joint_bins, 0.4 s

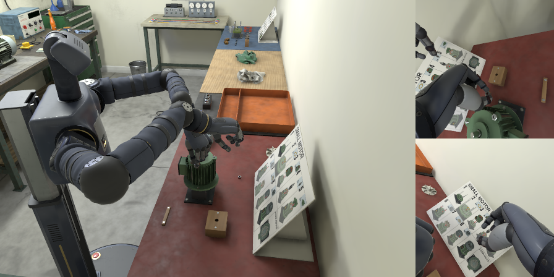R joints 138 60 -122 124 64 -55 63, 542 -220 315, 35 0 -94, 92 18 34, 7, tips 15 31 124, 15 63 125, 6 43 74, -10 40 66, -22 39 60. L joints 91 12 -82 103 77 -63 27, 436 -136 200, 0 0 -100, -39 92 0, 1, tips 15 -34 125, 16 -57 126, 6 -45 63, -10 -43 55, -22 -42 51. Torso joints 693. Base. Camera 299 -1021 873, 17 83 -54, 98 -21 -1

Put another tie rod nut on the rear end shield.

130 128 129 127 131 127 126 19 128 128 128 128 128 128 128 128 128 128 128 128 128 128 128 128 150 131 105 151 130 82 0 128 128 128 128 128 128 128 128 128 128 128 128 128 128 128 124 128 128 128
